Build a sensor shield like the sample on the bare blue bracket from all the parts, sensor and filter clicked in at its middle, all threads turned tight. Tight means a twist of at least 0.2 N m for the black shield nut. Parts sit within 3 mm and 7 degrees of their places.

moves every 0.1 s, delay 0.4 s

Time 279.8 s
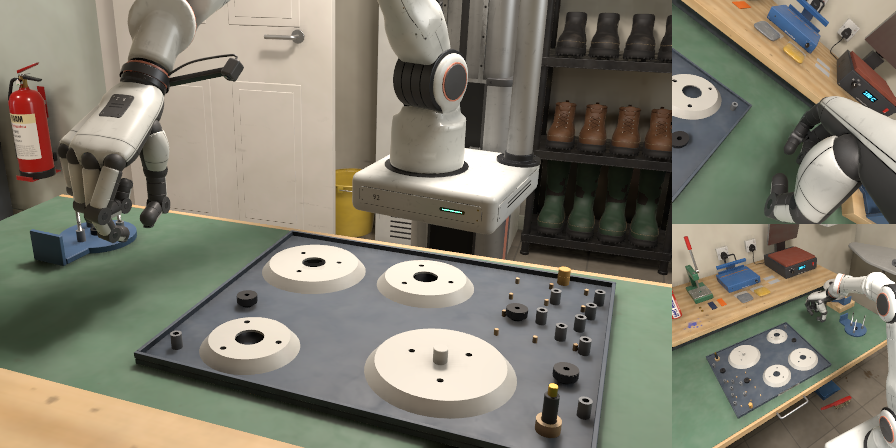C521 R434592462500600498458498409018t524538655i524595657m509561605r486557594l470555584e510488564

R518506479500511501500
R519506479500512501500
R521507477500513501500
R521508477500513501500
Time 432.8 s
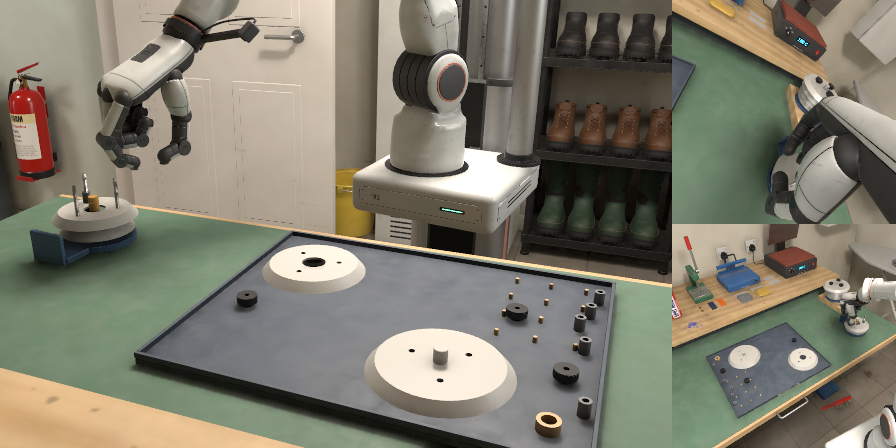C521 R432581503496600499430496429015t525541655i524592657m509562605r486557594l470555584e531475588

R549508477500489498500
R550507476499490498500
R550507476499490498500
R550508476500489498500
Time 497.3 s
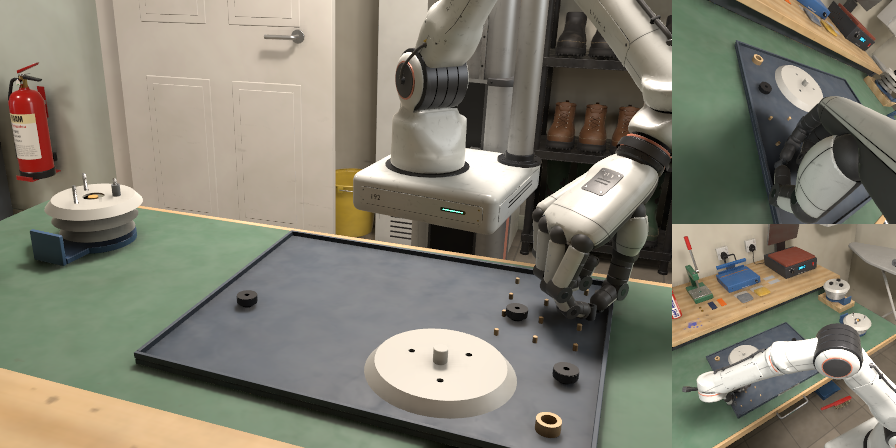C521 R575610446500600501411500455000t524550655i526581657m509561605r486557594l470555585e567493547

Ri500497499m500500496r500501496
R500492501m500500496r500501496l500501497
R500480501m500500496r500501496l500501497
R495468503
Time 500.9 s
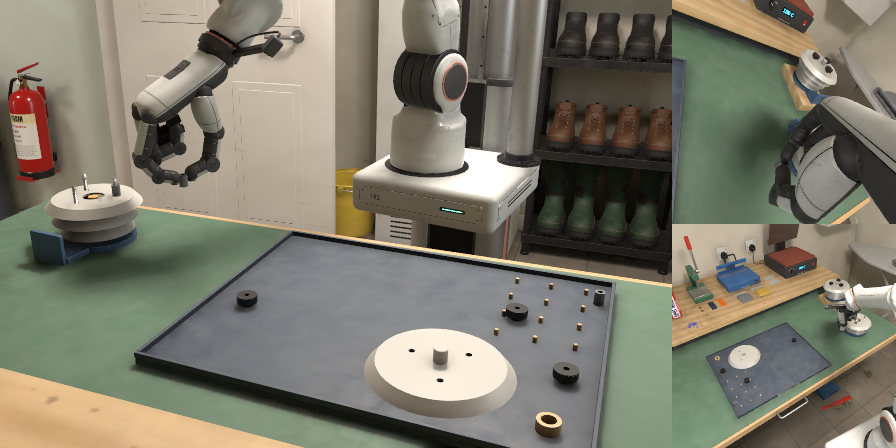C521 R434585507501600500412501452000t524551654i526580656m509563592r485559582l469559574e529475587

R453496521500500502500
R459496518
R469497514
R482498508500500501500
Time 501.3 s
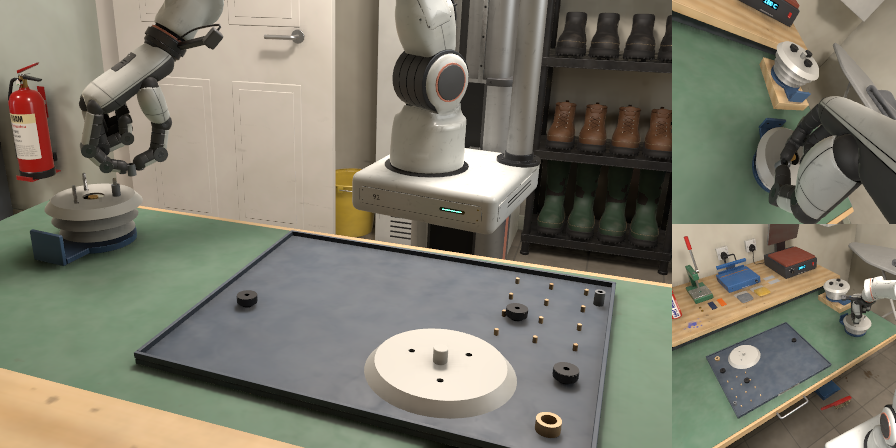C521 R412584516502600500413502452000t524551654i526580656m509563592r485559582l469559574e518478584

R493498504
hold
hold
hold
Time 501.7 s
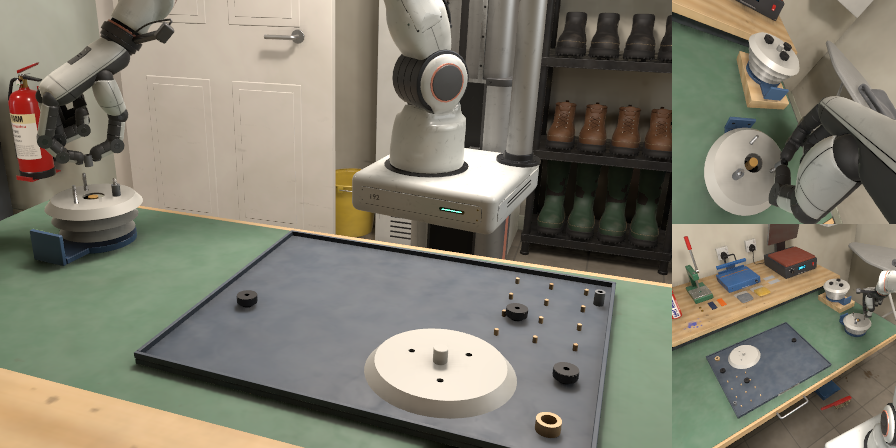C521 R396583523501600500413501451000t524551654i526580656m509563592r485559582l469559574e510482583

hold
hold
R502500499
hold
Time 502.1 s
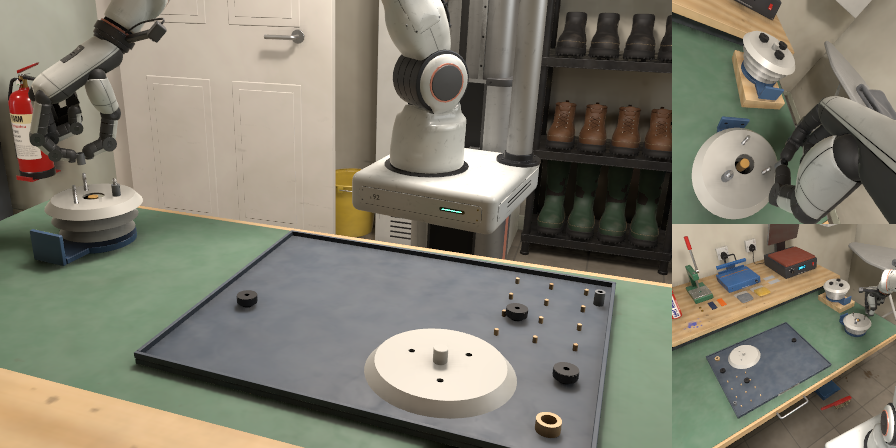C521 R395583523500600500413501451000t524551654i526580656m509563592r485559582l469559574e510482583

R502499500
hold
hold
hold
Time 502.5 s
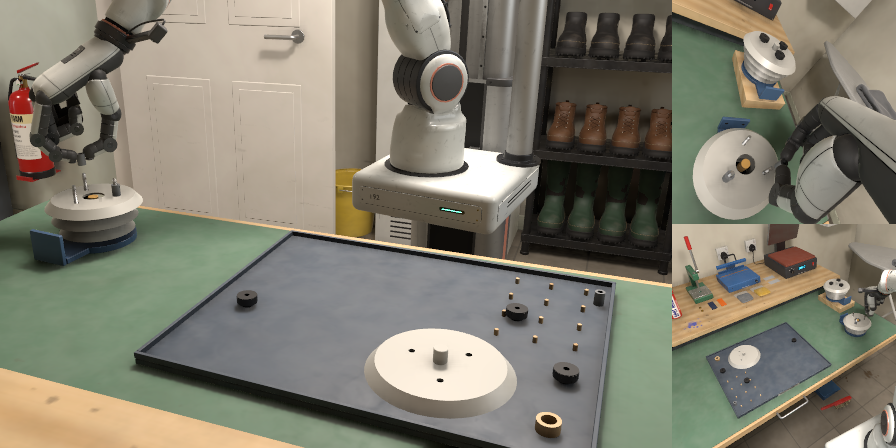C521 R395583523500600500413501451000t524551654i526580656m509563592r485559582l469559574e510482583

R501501500499500501500
R502503500499500502500
R502504500500500503500
R502504499500500503500
R502504500
R501503500
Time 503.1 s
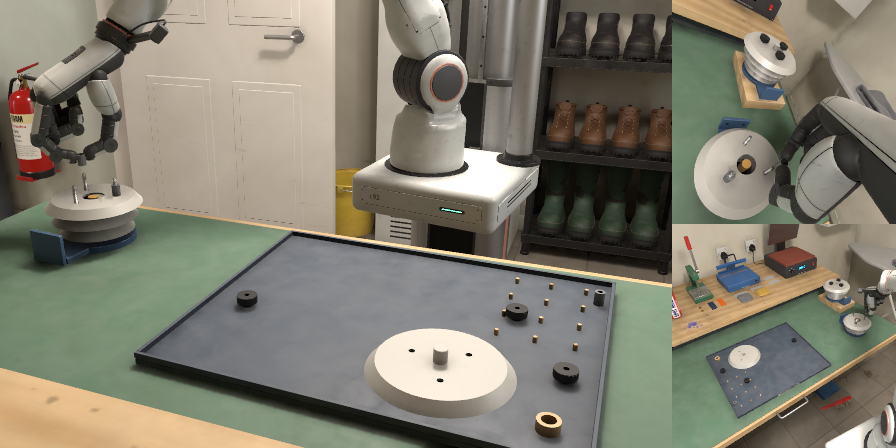C521 R396584523500600500413499451000t524551654i526580656m509563592r485559582l469559574e510481583

R501503501
R501504501
R501504501
R501503500
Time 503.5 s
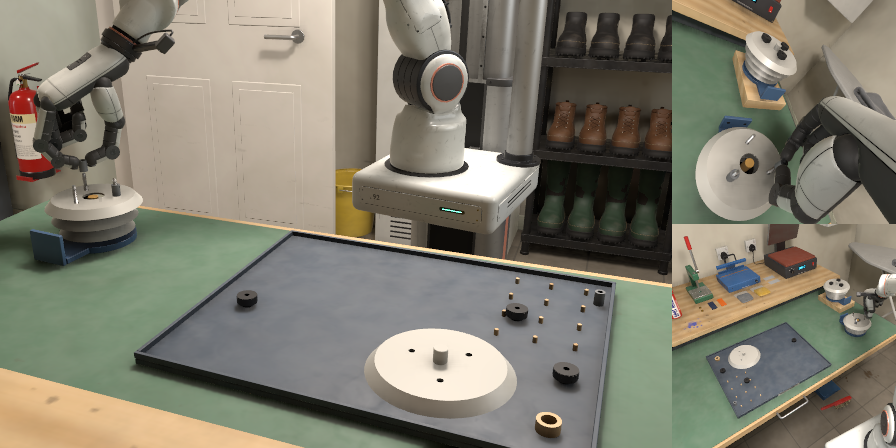C521 R396586522497600500413497451000t524551654i526580656m509563592r485559582l469559574e511481583

R501501500
hold
hold
R501505501
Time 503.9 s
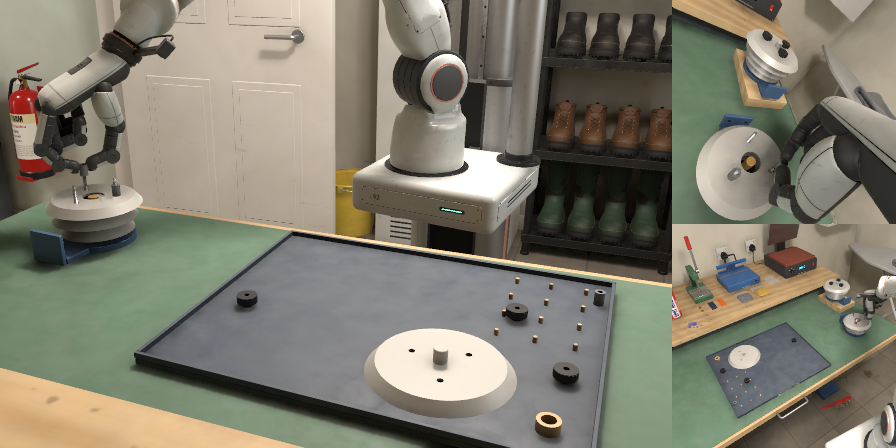C521 R396588522497600500413497451000t524551654i526580656m509563592r485559582l469559574e510482583

R501510501
R501512501
R501509500
R501505500
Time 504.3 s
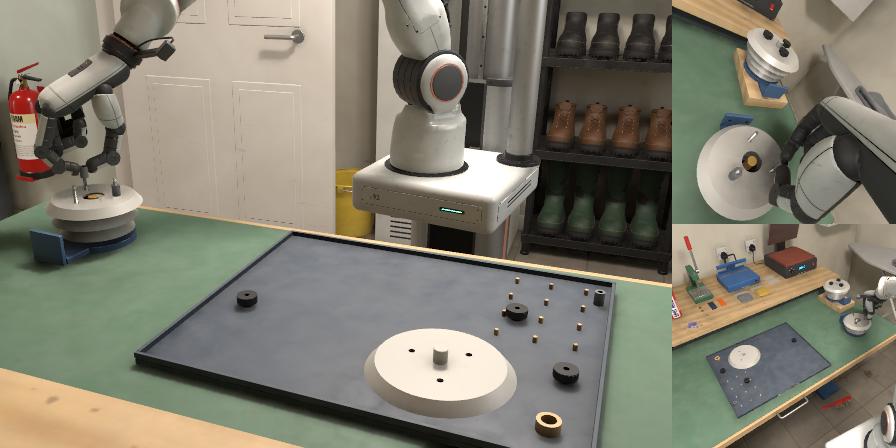C521 R396589522497600500413497451000t524551654i526580656m509563592r485559582l469559574e510482583

hold
R501499501
hold
hold
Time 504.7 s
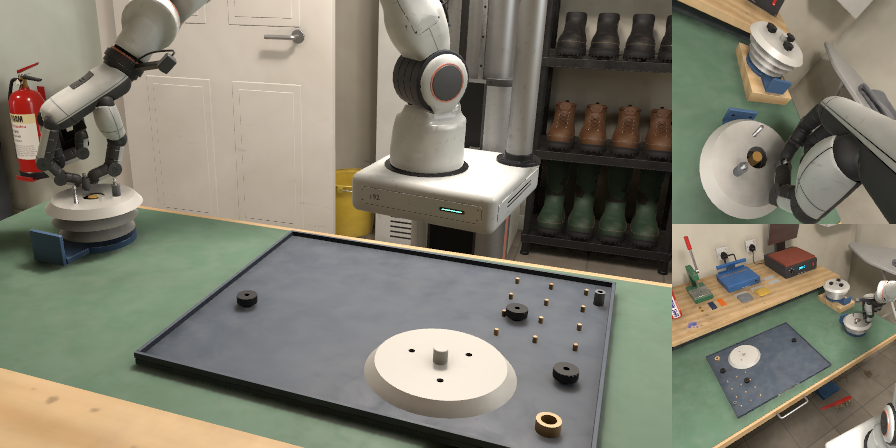C521 R396593522497600500413497451000t524551654i526580656m509563592r485559582l469559574e508483582

hold
Rt500502499i500498499
Rt500500499i500499500
Rt500499500i500501500
Rt500498500i500502500
Rt500498500i500503499
Rt500497500i499503500
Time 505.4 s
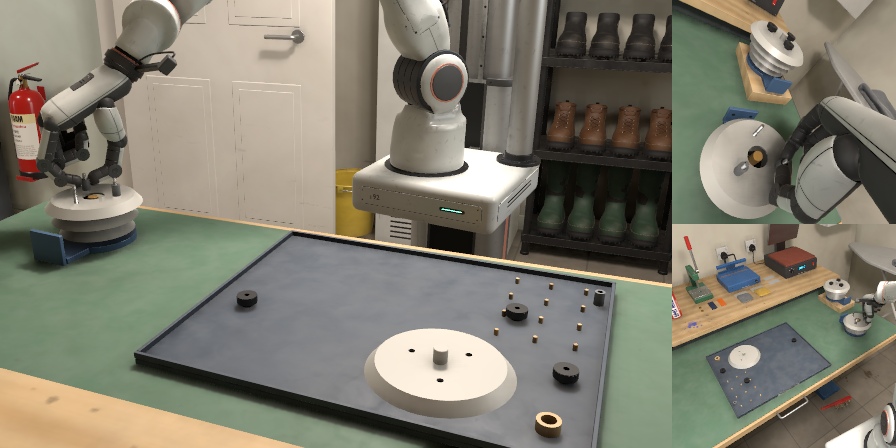C521 R396593522497600500413497451000t524551654i526580657m509563592r485559582l469559574e508483582

Rt500492500i499509500m500499505r500499503l500499502
Rt500493501i499509500m500500508r500500505
Rm500499510r500499505l501496505
Rm500500508l501497505
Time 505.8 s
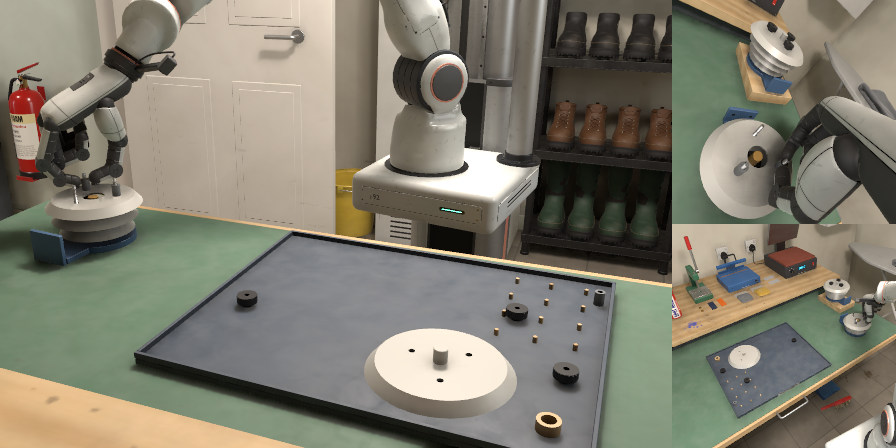C521 R396593522497600500413497451003t524548654i526583656m509563592r485559582l469559574e508483582

Rm500500505r500500503l501498505
Rm500500503r500500503
R500498500r500500503l501500503
Rr500500503
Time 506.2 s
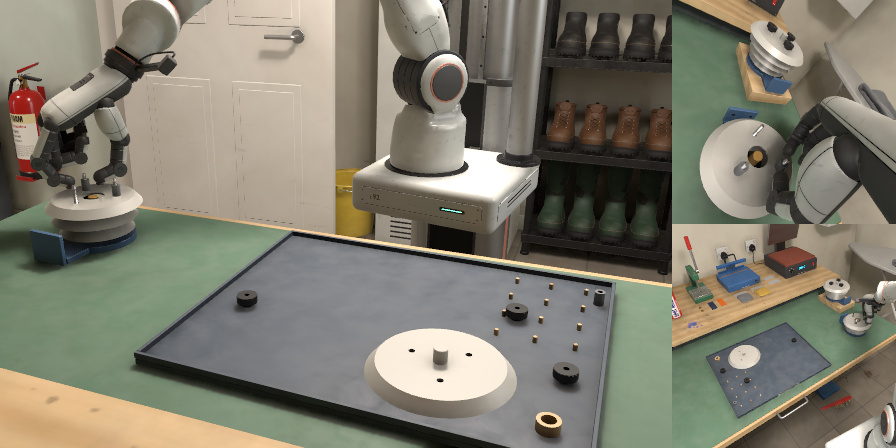C521 R396593522497600500413497451014t524541655i525592656m509562601r486558587l469556578e508483582

R501492501r500500503l501500502
R501480501l500501502
R503466500500499500500r500499502
R507456498500498500500
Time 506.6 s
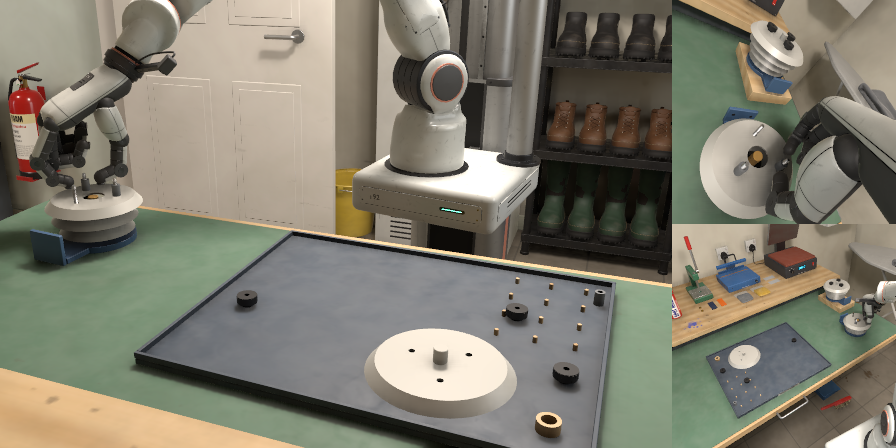C521 R396593522497600500413497451015t524541655i525592656m509561605r486558590l470555582e508483582

R519461493500497500500r500499501
R537478487500496500500
R549495483500495499500
R553502481500494499500
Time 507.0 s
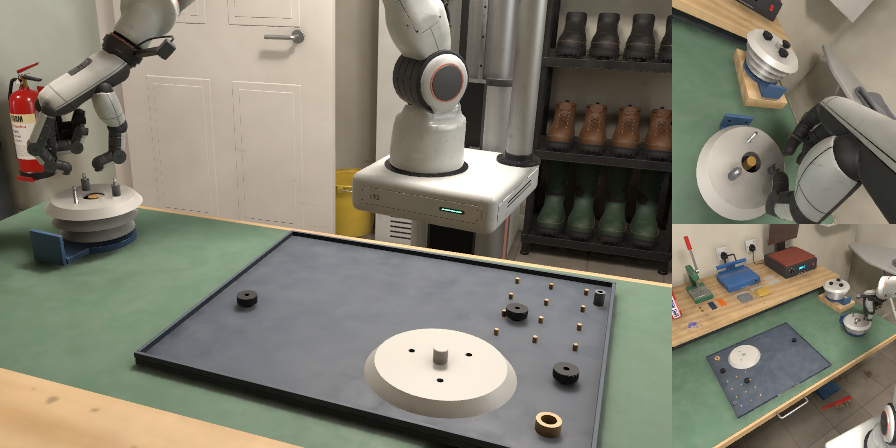C521 R397583522497600500413497450015t524541655i525592656m509561605r486558593l470555585e513480584

R552505481500493499500
R552507481501493498500
R552508481501494498500
R552509481500494498500
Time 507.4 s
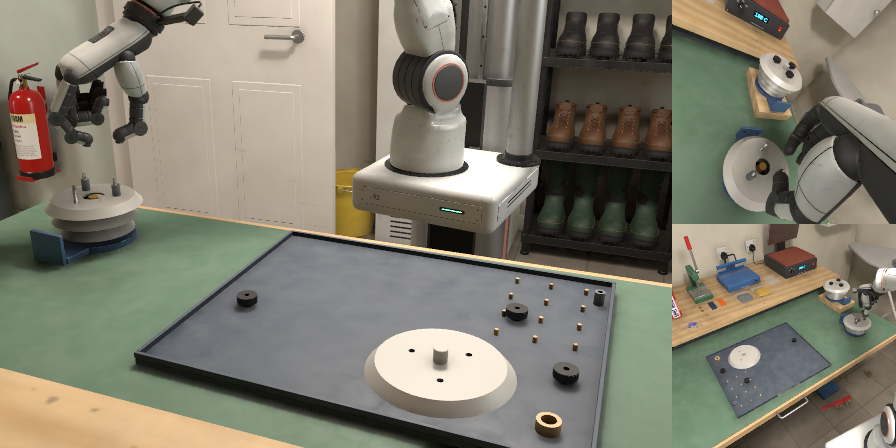C521 R412575516496600499416496445015t524541655i525593656m509561605r486557594l470556585e526476588

R553509481500493498500
R552508481500493499500
R552508481500494499500
R552509481500493498500
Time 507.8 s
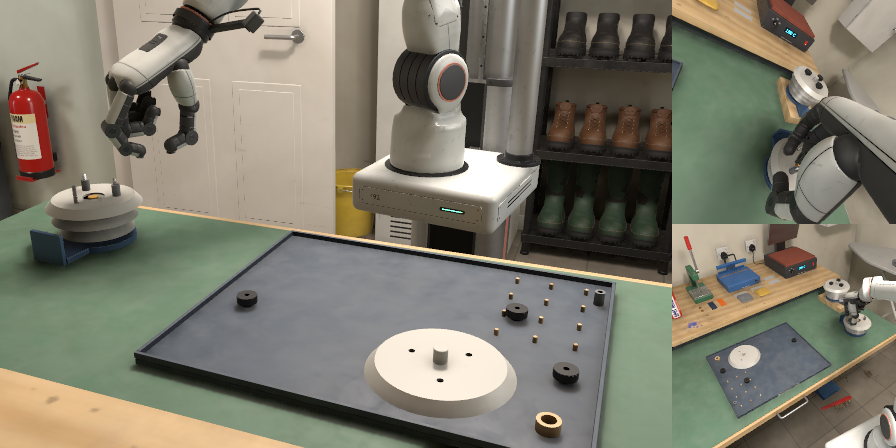C521 R434578508496600500422497438015t524541655i525593656m509561605r486557594l470556585e536474592

R551509482499493498500
R551509482499494498500
R552509481500494498500
R552509481500493498500
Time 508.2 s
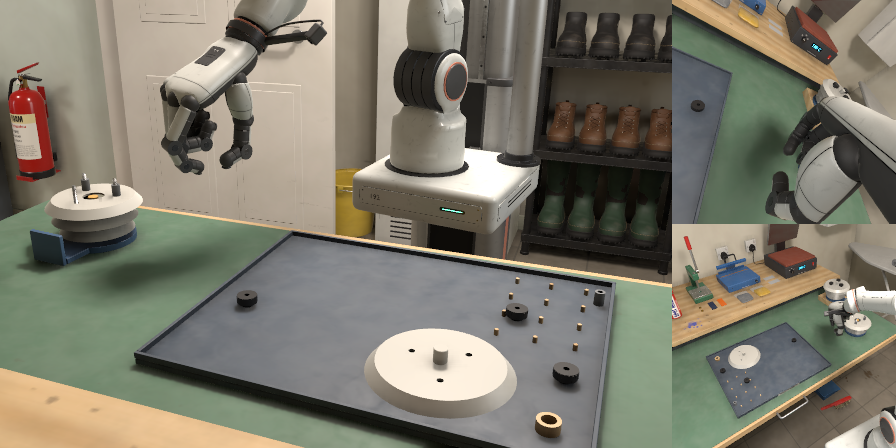C521 R457582500496600500428497430015t524541655i525593656m509561605r486557594l470556585e542473596

R552509481500493498500
R552509481500493498500
R552509481500493498500
R551509481500494498500
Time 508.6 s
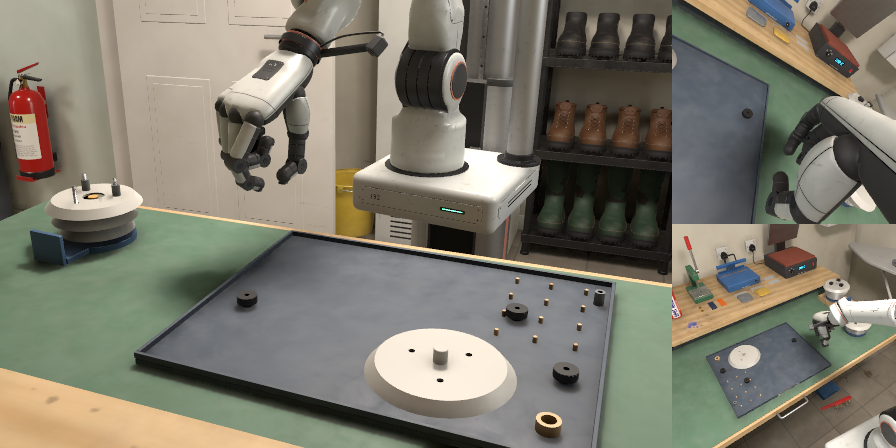C521 R478585492497600500435498424015t524541655i525593656m509561605r486557594l470556585e545473600

R551509481500494498500
R551510482500493498500
R552510482499493498500
R552509481499493498500
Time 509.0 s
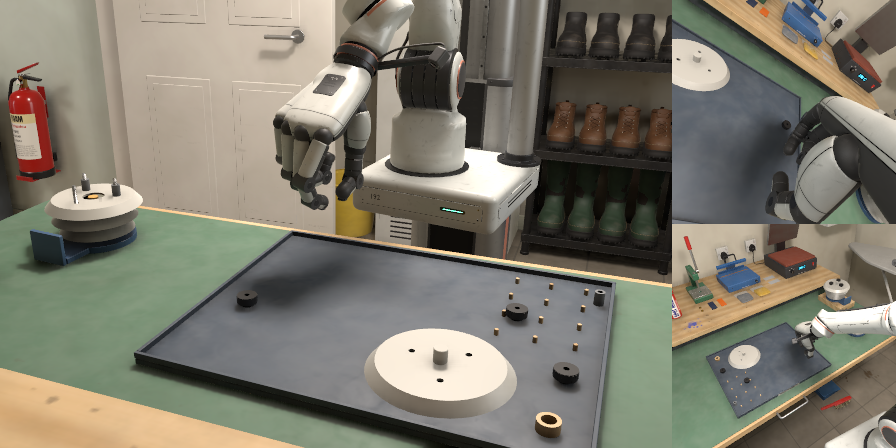C521 R501589484497600500443499418015t524541655i525593656m509561605r486557594l470556585e544473599

R551509482500493498500
R551509482500494498500
R552509481500494498500
R551508481500493498500
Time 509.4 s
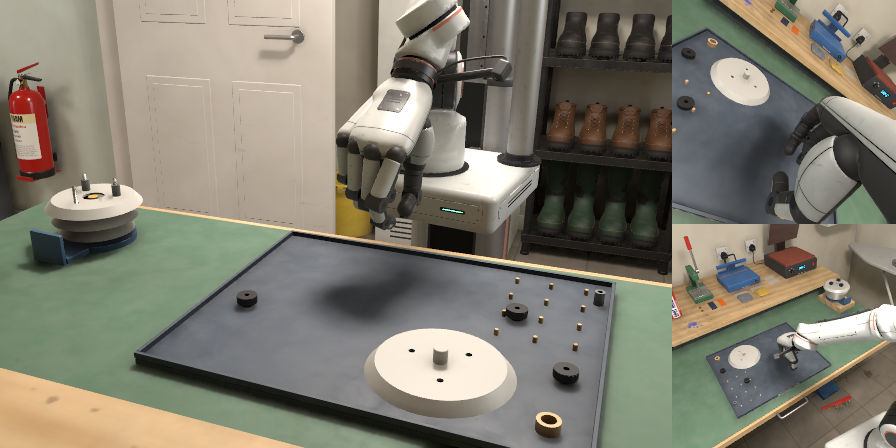C521 R523593475498600500451499413015t524541655i525593656m509561605r486557594l470556585e544474593

R551509482500493498500
R550508482499493498500
R550508482499493499500
R549508482500494499500
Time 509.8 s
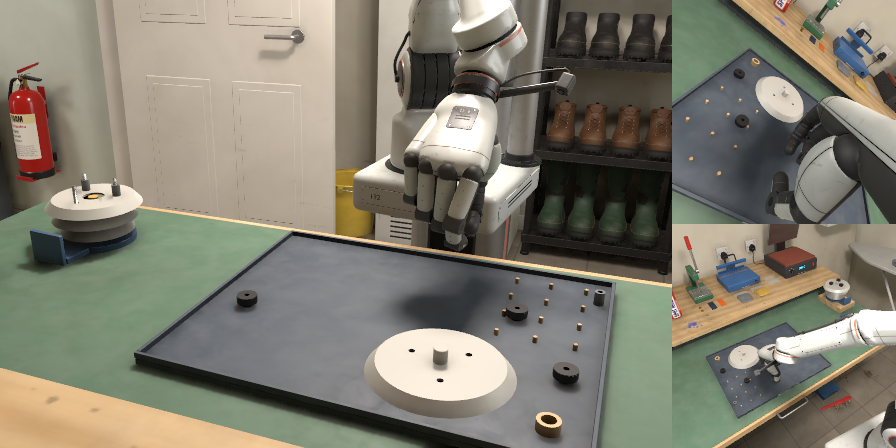C521 R545597467498600501459500409015t524541655i525593656m509561605r486557594l470556585e546475583

R542507485500495498500
R532505489499496498500
R520502493499497499500
R508500497
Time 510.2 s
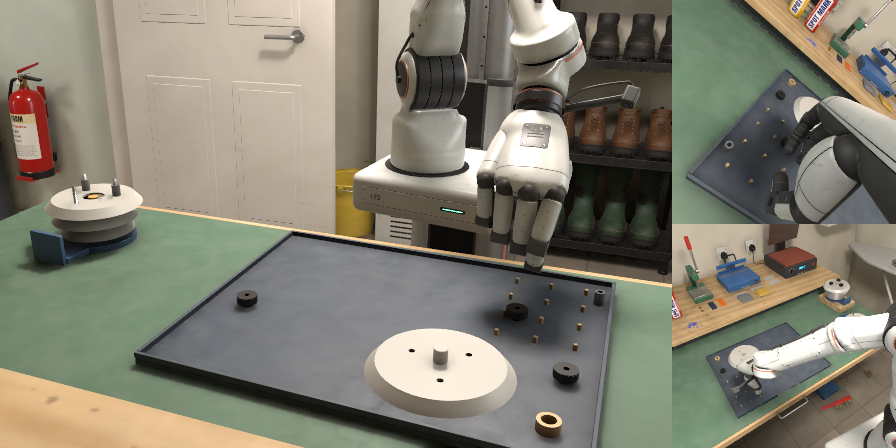C521 R567600459498600501468500405015t524541655i525593656m509561605r486557594l470556585e552478572

hold
hold
hold
R500500501500500499500
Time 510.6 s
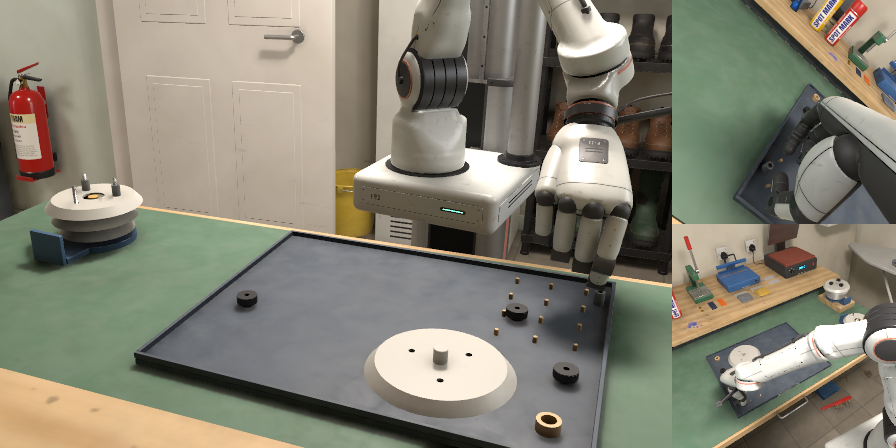C521 R579602454499600501473500404015t524541655i525593656m509561605r486557594l470556585e555480568

R498499501
R498499501
hold
hold
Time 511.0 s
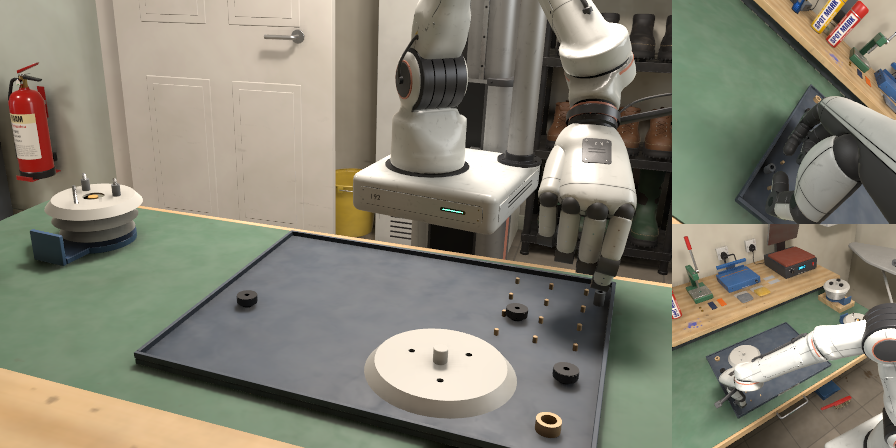C521 R579602454499600500473500404015t524541655i525593656m509561605r486557594l470556585e555479568

R501507501t500505500i500495500
R503514500
R503518500i500495500
R501514500t500502500i500495500
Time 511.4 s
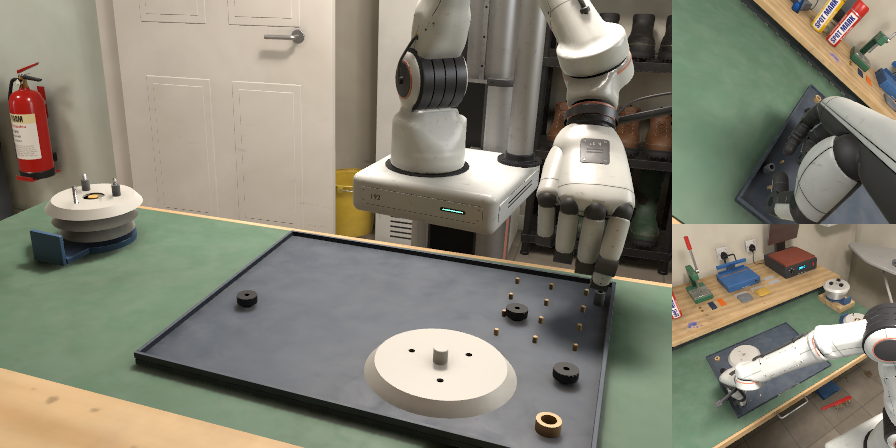C521 R579603454500600501473501404015t524541655i525593656m509561605r486557594l470556585e555479568

R500508501t500502500i500495500
Rt500502500i500495500
Rt500503500i501495500
Rt500504500i501495500
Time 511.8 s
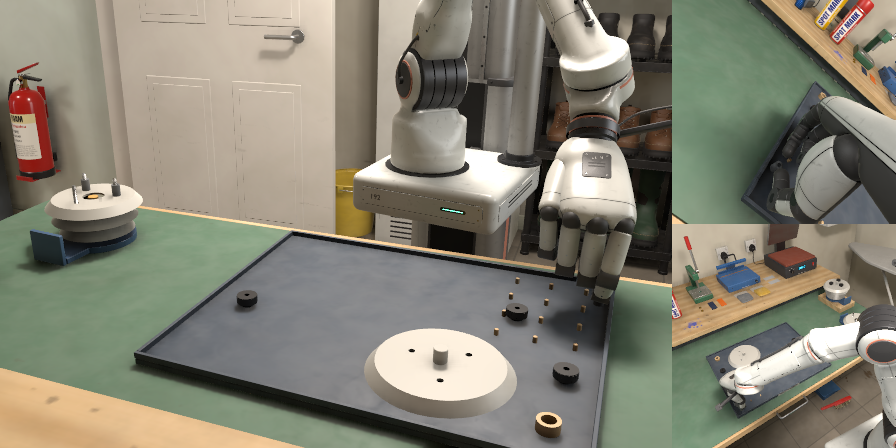C521 R580609454500600501473501404008t524546655i525588657m509561605r486557594l470556585e556481564

Rt500504500i501495500
Rt500499500i500498500
Rt501501498i500498498r500500499l501500499
Rt501503498i500497498m500500496r500500496l501500496
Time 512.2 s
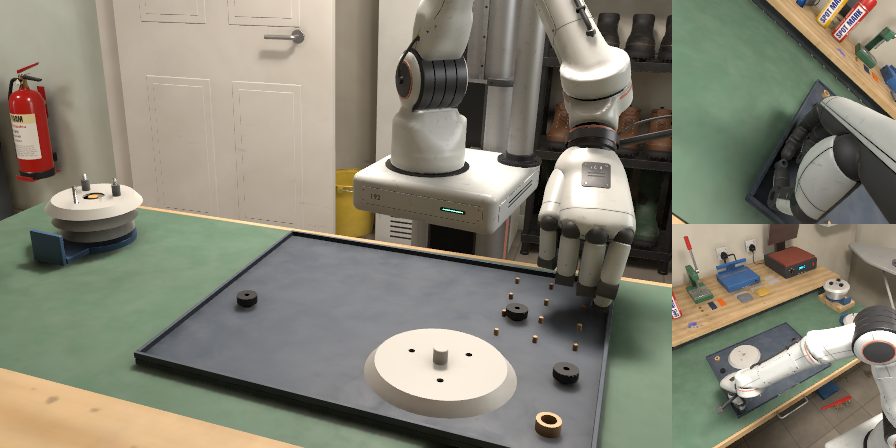C521 R580610454500600501473501404002t524548655i526582657m509561605r486557594l470556585e556481564

Rm500500495
Rt500504499i500496499r500500496l501501496
Rm500500495r500500496l501501496
Ri501496498m500500496r500500496
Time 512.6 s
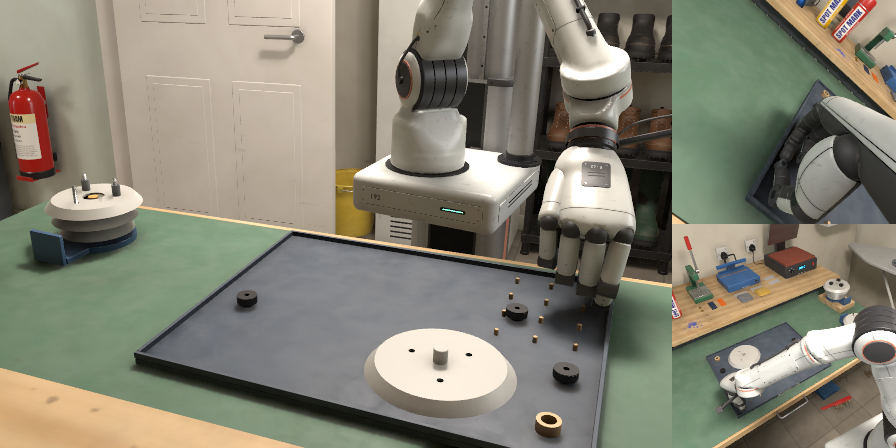C521 R580610454500600501473501404000t524549654i526580657m509561605r486557593l470556584e556481564

Rm500500496r500501496l500501497
Rm500500496r500501496l500501497
hold
R500497501t501504499m500501497r500501497l500501498
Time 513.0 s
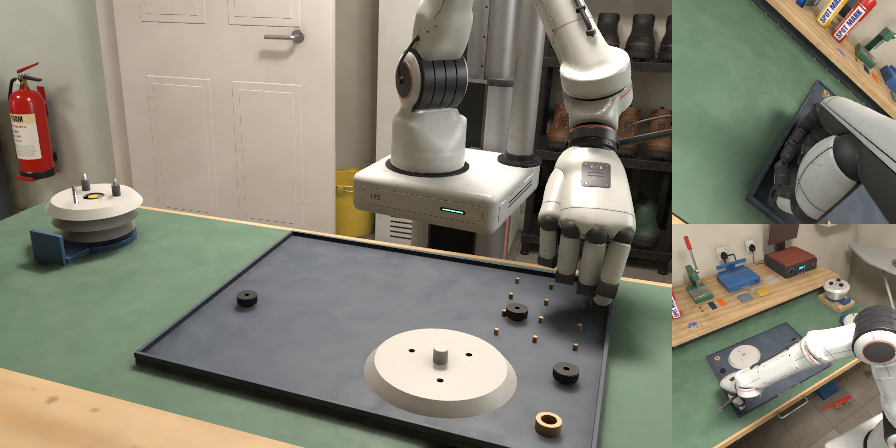C521 R580610454500600501473501404000t524550654i526579657m509562598r486557588l470557579e556481564

R500486501
R498473501m500501498r499502498l500501499
R489464504
R478463507500501500500
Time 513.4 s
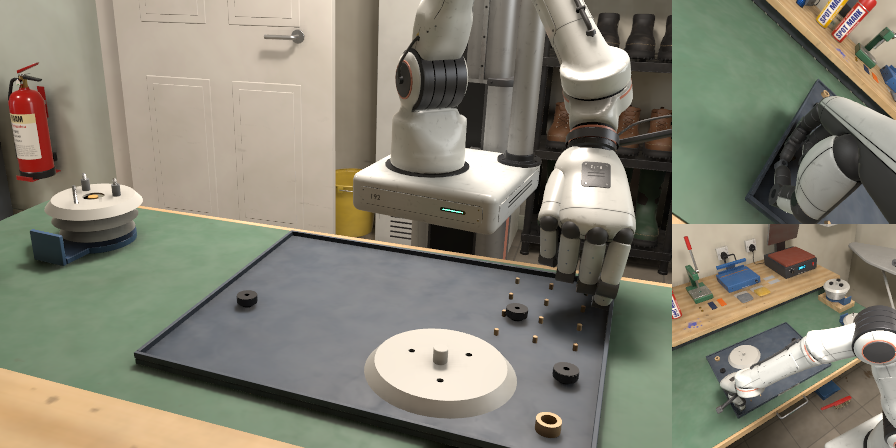C521 R580610454500600501473501404000t524550654i526579657m509562594r486558584l470558575e556481564

R463474511
R451489515501501500500
R446496516501502500500
R445496516
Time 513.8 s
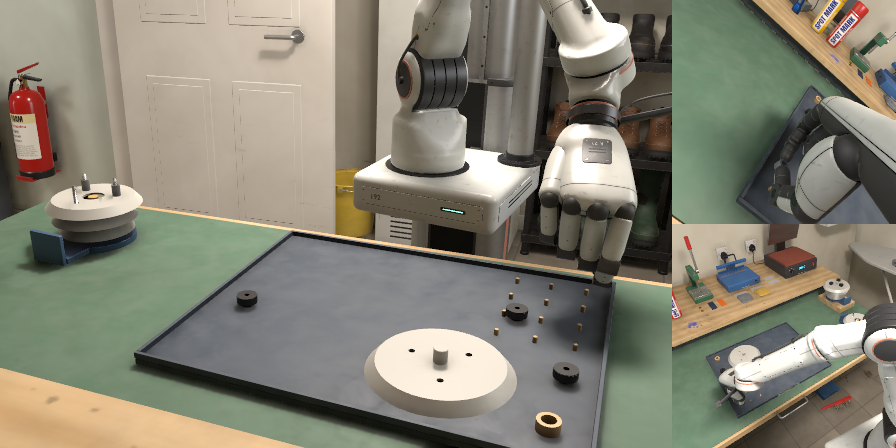C521 R577598455500600500473500404000t524550655i526579657m509563591r486560582l469559574e552478573

R447496515500501501500
R446496515500502501500
R446496516
R445496517500502500500
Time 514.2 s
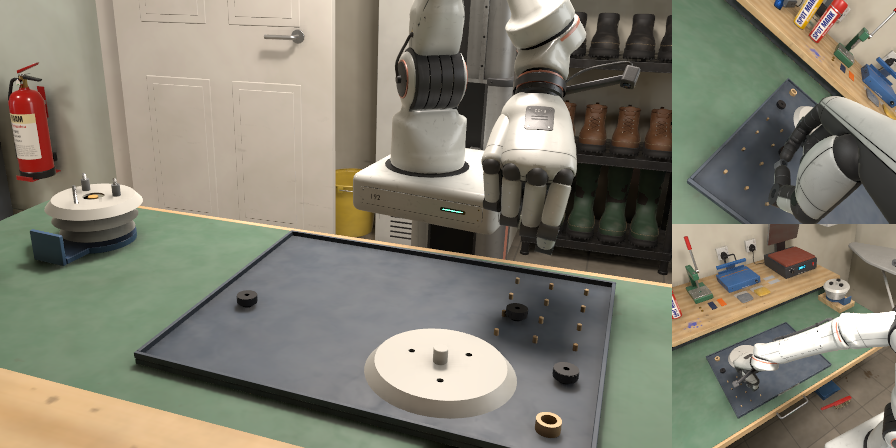C521 R557593461500600500471500404000t524550655i526579657m509563591r486560582l469559574e546475583

R446496516500502501500
R445496516500502501500
R446496516
R445496516501502501500
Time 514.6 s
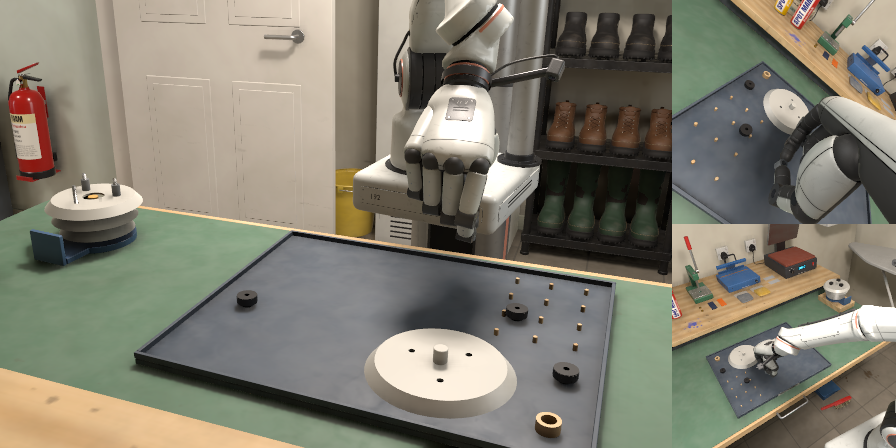C521 R534592467501600500470500405000t524550655i526579657m509563591r486560582l469559574e543474590

R445496517
R446496516500502501500
R445496516
R446497516501501502500
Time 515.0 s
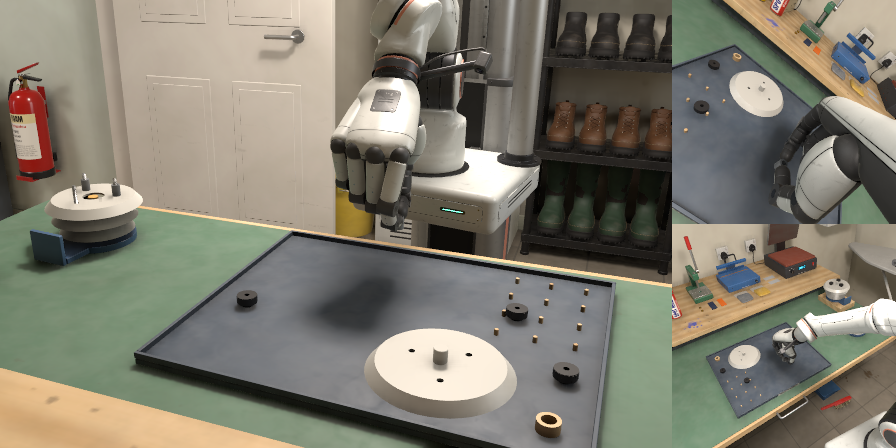C521 R511590474501600500467500405000t524550655i526579657m509563591r486560582l469559574e542474592

R446497517501502502500
R447496516
R447496516500501501500
R446497516501502501500
